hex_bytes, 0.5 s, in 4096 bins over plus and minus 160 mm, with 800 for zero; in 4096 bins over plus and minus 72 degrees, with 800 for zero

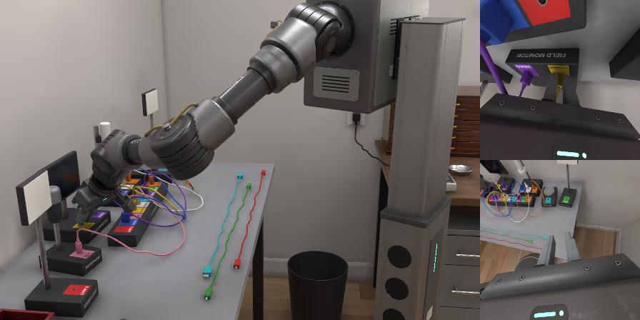R 85 280 1893, -69 70 -17, -24 0 97, 20. L -415 568 1282, -51 80 31, -52 0 -85, 12. Base. Camera 625, 0 31 95, 100 2 0

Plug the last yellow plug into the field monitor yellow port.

800800800800800800D2376D8017607FE7ED7FFFFF800800800
